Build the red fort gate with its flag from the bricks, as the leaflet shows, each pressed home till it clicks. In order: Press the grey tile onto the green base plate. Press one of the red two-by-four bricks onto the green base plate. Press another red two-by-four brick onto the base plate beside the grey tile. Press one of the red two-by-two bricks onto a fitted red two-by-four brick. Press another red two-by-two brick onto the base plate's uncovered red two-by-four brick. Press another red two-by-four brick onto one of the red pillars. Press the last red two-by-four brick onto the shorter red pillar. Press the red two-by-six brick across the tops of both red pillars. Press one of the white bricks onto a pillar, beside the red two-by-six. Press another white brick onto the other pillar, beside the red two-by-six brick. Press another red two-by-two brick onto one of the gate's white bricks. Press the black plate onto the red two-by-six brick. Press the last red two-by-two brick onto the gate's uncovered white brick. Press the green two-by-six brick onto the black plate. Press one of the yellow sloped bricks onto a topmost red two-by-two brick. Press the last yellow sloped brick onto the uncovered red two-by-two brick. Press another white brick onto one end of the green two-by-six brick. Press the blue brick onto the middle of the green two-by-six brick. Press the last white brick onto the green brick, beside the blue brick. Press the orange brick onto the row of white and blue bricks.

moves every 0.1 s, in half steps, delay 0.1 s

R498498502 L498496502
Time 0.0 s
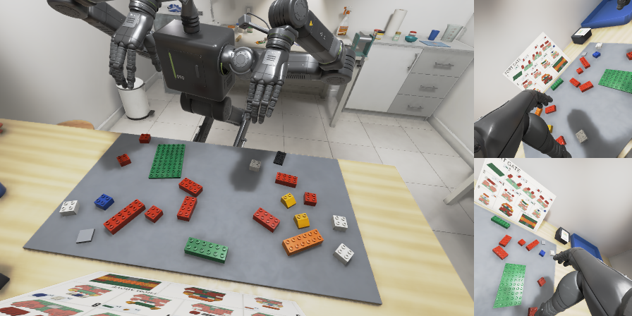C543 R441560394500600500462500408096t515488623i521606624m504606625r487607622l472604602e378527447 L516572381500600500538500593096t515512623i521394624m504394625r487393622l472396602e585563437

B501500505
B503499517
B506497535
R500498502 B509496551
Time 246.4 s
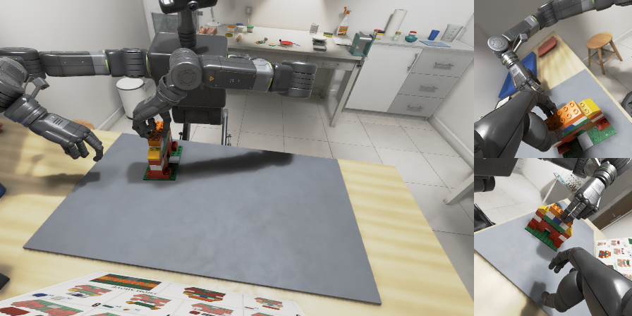C543 R397609366500600500600500501045t515517624i524577626m507577625r490540566l479539560e334571427 L445597380500600500600500503027t514475624i524433625m506433624r490458557l478458552e543561401

L504498503t500501500i499498500m500498500
L504492503t500501500i500498500m500498500
L503488505t500505499i500494500m500494500r500501502l501500501
L501470504t500507500i501491500m500491500r500502503l500500503
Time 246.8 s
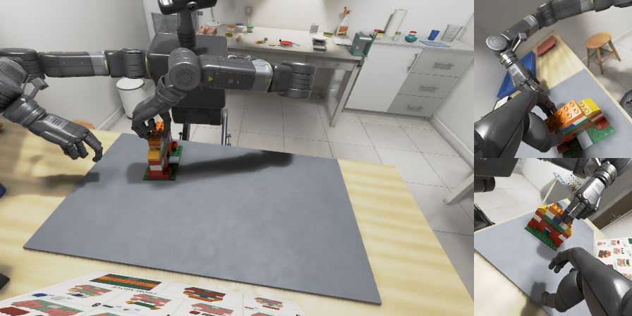C543 R397609366500600500600500501045t515517624i524576626m507577625r490540566l479539560e334571428 L445597379501600501600499503032t514477624i523430625m505430625r491459557l478459552e543561401

R502498502 L504452503i501494500m501494500r499501506e493476505
L514446502500496500500t500502501m501498501r499500504l500500503e503472510
L528456504500492500500r500500502e518476517
L551470507500486500500r500500502l500500502
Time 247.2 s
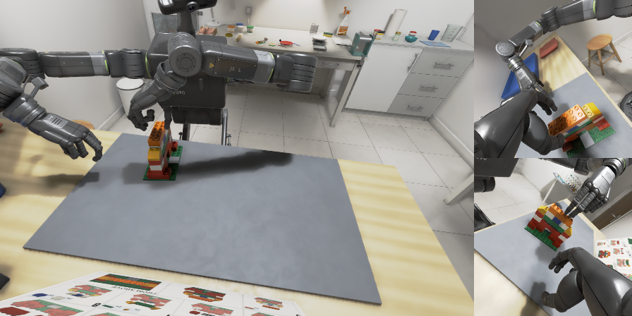C543 R397609366500600500600500501045t515517624i524577626m507577625r490540566l479539560e334571428 L447588380501600501600499505045t514483624i524423625m506423625r490460562l478460556e542556402

L571476510500480500500r500500502
L589488513500474500500t501500500r500500502l500500501
L595492512500472500500r500500502l501501502e579502554
L599498512500472500500e580504562
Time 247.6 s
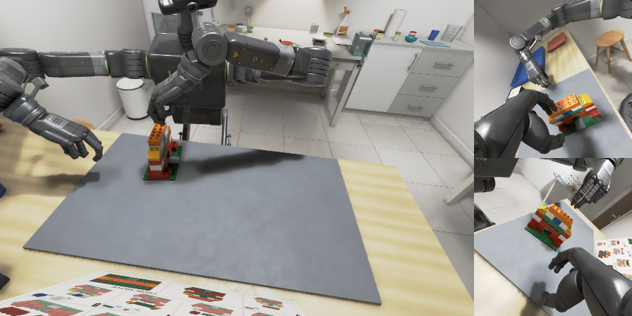C543 R397609366500600500600500501045t515517624i524577626m507577625r490540566l479539560e334571428 L461584381500600500598500520044t515483625i524423625m507424625r490460564l478460558e554555409

L597502512500472500500
L591506511500474500500
L583506510500476500500
L563508509502482498500
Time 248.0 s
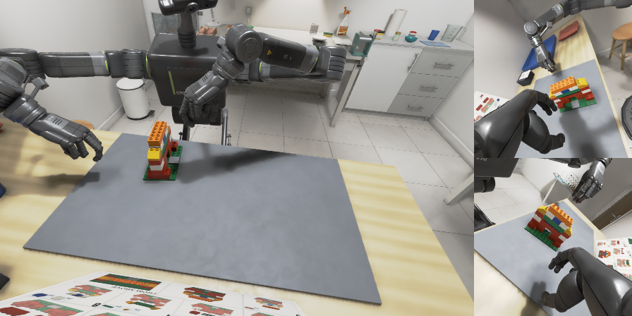C543 R397609366500600500600500501045t515517624i524577626m507577625r490540566l479539560e334572428 L480585383500600500592500538044t515483625i524423625m507424625r490460566l479460559e570557421

L542506506502488498500
L518504503500494498500
L506500501
L500498502500500500500
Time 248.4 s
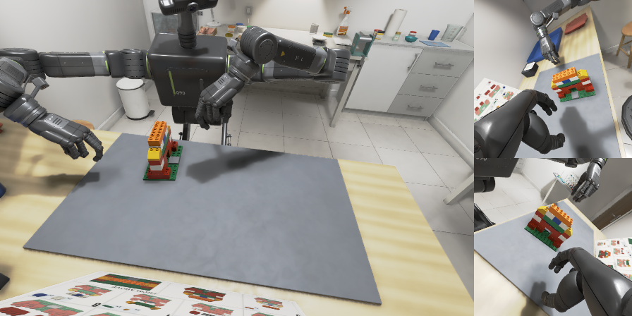C543 R397609366500600500600500501045t515517624i524577626m507577625r490540566l479539560e334572427 L488587383500600501589499545044t515483625i524423625m507424625r490460566l479460559e576560427

hold
hold
hold
hold
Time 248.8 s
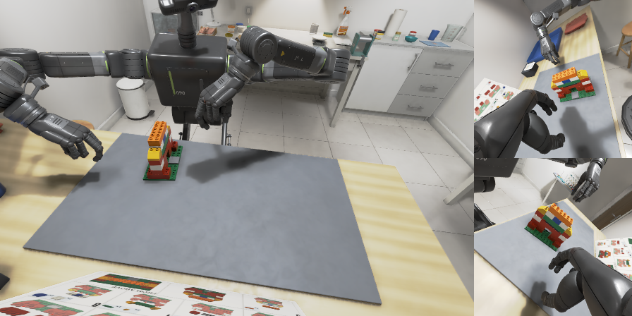C543 R397609366500600500600500501045t515517624i524577626m507577625r490540566l479539560e334572427 L488586383500600501589499545044t515483625i524423625m507424625r490460566l479460559e576560427

hold
hold
hold
hold
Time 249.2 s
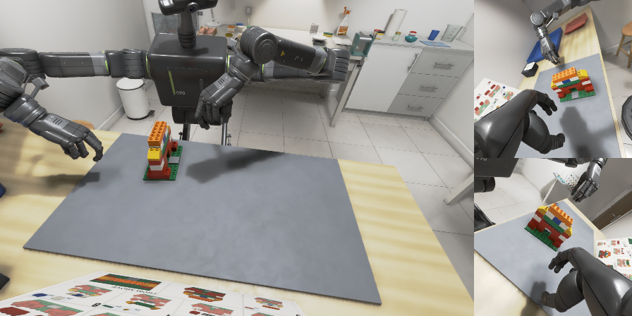C543 R397609366500600500600500501045t515517624i524576626m507577625r490540566l479539560e334572427 L488586383500600501589499545044t515483625i524423625m507424625r490460566l479460559e576560427

done
